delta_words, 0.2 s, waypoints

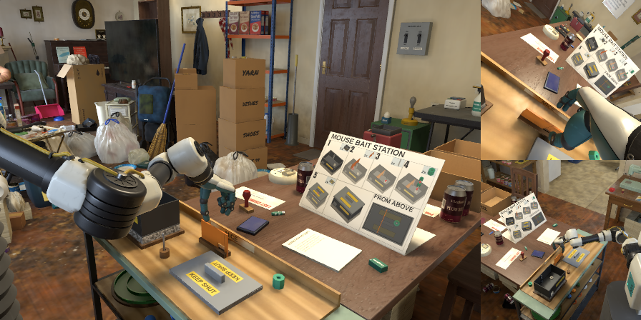R -62 475 948, 0 100 -2, 73 2 68, 50, tips 15 14 124, 24 78 126, 6 81 125, -10 40 67, -21 39 60. Base. Camera 600, 0 32 95, 100 -1 0

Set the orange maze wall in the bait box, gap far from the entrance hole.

R left 7 down 17 away 3 tipaway 1 cw 1 close 18t500509500i500487500m500488500r500500500l500500500 B500500500
